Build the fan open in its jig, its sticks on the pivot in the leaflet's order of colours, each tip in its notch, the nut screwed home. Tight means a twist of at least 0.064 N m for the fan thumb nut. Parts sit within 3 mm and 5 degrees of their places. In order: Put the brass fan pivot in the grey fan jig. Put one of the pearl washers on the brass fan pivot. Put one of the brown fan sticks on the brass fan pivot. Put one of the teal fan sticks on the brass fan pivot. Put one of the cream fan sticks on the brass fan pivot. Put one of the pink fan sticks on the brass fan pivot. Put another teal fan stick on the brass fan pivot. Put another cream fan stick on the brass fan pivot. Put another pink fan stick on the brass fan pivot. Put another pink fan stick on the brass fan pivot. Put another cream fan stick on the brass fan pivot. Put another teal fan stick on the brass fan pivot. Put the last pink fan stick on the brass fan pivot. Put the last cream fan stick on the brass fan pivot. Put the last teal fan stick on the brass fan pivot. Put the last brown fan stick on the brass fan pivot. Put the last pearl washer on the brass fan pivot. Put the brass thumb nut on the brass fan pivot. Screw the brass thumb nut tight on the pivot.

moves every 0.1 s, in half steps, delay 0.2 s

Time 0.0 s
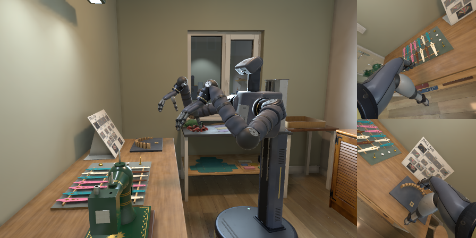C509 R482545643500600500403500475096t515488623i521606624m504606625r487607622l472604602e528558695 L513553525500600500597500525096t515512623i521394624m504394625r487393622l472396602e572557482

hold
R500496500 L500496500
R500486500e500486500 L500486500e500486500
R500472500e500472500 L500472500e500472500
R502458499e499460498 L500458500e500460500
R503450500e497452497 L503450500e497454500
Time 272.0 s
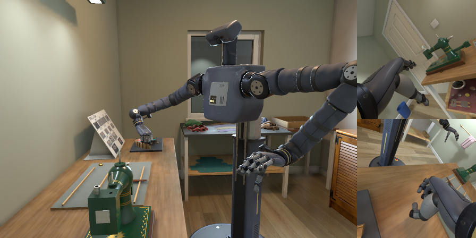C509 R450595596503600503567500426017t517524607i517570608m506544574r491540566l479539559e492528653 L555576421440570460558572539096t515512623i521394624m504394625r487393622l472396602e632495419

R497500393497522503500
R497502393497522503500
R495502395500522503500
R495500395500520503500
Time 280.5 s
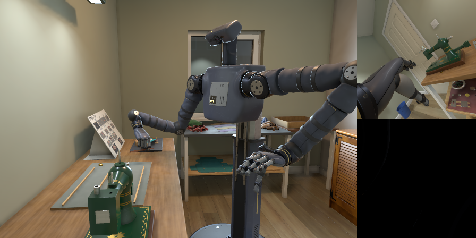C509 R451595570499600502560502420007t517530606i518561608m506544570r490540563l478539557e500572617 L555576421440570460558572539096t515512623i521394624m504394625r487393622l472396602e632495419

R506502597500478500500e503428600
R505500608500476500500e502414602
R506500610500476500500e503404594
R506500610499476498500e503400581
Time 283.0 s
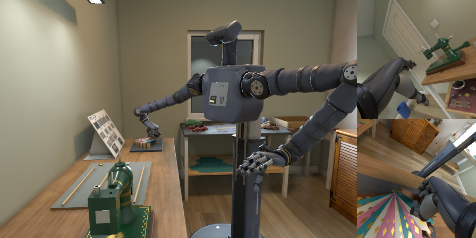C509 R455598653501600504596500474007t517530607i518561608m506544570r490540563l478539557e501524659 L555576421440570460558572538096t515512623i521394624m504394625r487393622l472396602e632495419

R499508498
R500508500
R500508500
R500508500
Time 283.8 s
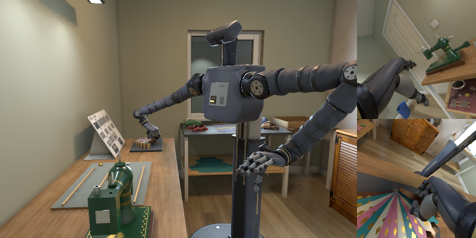C509 R454601653503600506596499474007t517530607i518561608m506544570r490540563l478539557e499524658 L555576421440570460558572538096t515512623i521394624m504394625r487393622l472396602e632495419

R500506500
R500504500
hold
hold
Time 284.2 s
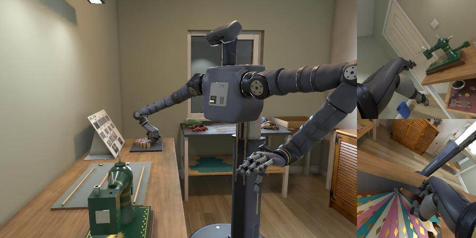C509 R454603653503600506596499474007t517530606i518561608m506544570r490540563l478539557e498524657 L555576421440570460558572538096t515512623i521394624m504394625r487393622l472396602e632495419

Ri500498499
Ri500499500
Rt500498500i500502500
Rt500497500i500503500
Rt500495502i500504500
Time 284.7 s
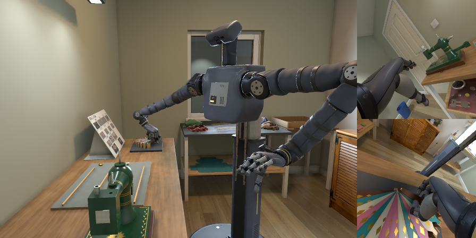C509 R454603653503600506596499474007t517530606i518561609m506544570r490540563l478539557e498524657 L556576421440570460558572538096t515512623i521394624m504394625r487393622l472396602e632495419

Rt499494501i499507499m500500501r500500501l500500501
Rt499493501i499505499m500500502r500500502
Rm500500503l500500502
Rt500496501r500500502
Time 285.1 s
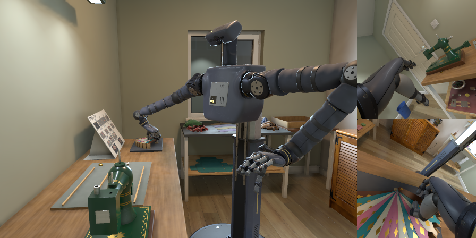C509 R454603653503600506596499474013t517527606i518566608m506544571r490540563l478539557e498524657 L556576421440570460558572539096t515512623i521394624m504394625r487393622l472396602e632495419

Rt500497501m500500502l501500501
R500496500
R500486500
R498474491500502500500t500501500
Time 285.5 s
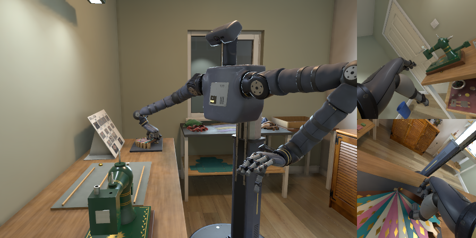C509 R454603653503600506596499474019t517522606i517569608m506544574r490540566l479539559e498524657 L556576421440570460558572539096t515512623i521394624m504394625r487393622l472396602e632495419

R494462474500504500500t500504500
R488464448500508500500t500504500
R479480419498512501500t500503500e475492492
R473494403497512500500e457480486
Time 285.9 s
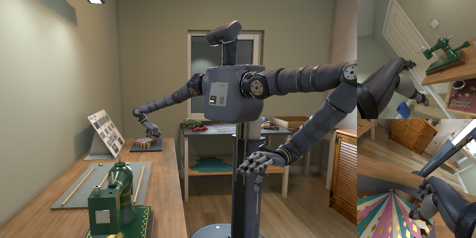C509 R453596649503600506596499472018t517523607i517569608m506544574r490540566l479539559e499524658 L556576421440570460558572538096t515512623i521394624m504394625r487393622l472396602e632495419

R471500397497514500500e452476483
R473500400497514503500e449480480
R475498408497512503500e456488479
R475498411496512501500e464510476
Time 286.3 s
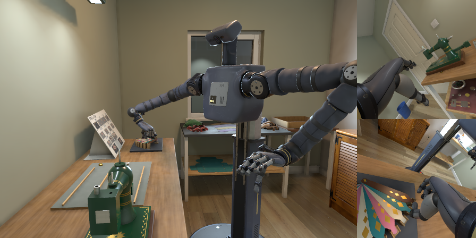C509 R448595628503600505593499462016t517525607i517569608m506544574r490540566l479539559e491520655 L555576421440570460558572538096t515512623i521394624m504394625r487393622l472396602e632495419

R474500404496514501500e473538471
R472500398497514503500e478560464
R473500397497514503500e477568457
R473500397497514503500e474564451
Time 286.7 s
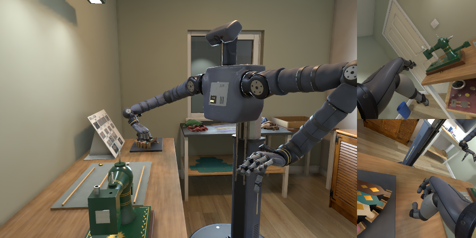C509 R443595608502600504589500454016t517525607i517569608m506544574r490540566l479539559e483523650 L556576421440570460558572538096t515512623i521394624m504394625r487393622l472396602e632495419

R472498398497514503500
R472498398497514503500
R473500397498514501500
R473500397498514501500
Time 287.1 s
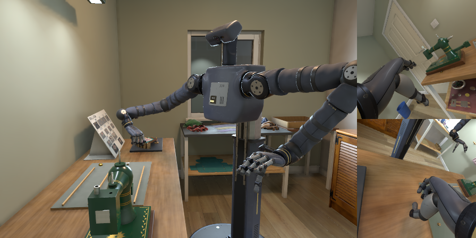C509 R436594586501600502583500445016t517525607i517569608m506544574r490540566l479539559e478536639 L556576421440570460558572539096t515512623i521394624m504394625r487393622l472396602e632495419

R473498397497514503500
R476504403497514503500
R481524425498510501500
R487542451498506501500
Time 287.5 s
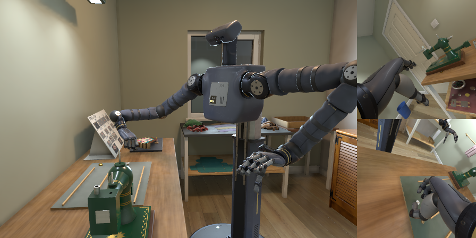C509 R430594563501600501577500436016t517525607i517569608m506544574r490540566l479539559e471546624 L555576421440570460558572539096t515512623i521394624m504394625r487393622l472396602e632495419

R494540477
R498528494500502503500
R501514502
R501504502
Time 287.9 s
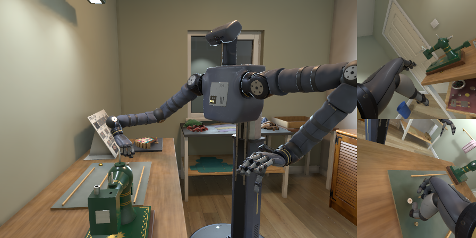C509 R428602553501600500574500433016t517525607i517569608m506544574r490540566l479539559e469551614 L555576421440570460558572539096t515512623i521394624m504394625r487393622l472396602e632495419

hold
hold
hold
Re508516488
Re518534475
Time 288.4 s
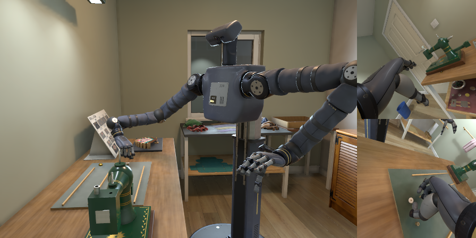C509 R428603554500600500574500433016t517525607i517569608m506544574r490540566l479539559e469551614 L555576421440570460558572538096t515512623i521394624m504394625r487393622l472396602e632495419

Re521540466
Re520536465
Re519534460
Re518532459
